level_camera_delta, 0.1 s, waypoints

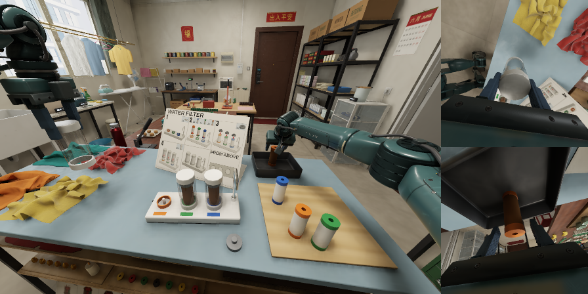R 264 337 629, 9 83 56, -99 0 16, 63. L -395 135 355, -1 100 -1, -4 1 100, 55. Base. Head -5 28. Camera 432, 0 46 89, 100 0 0

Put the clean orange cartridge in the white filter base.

R500480490500500499500 L500499500500500500490 B500500501 E502500
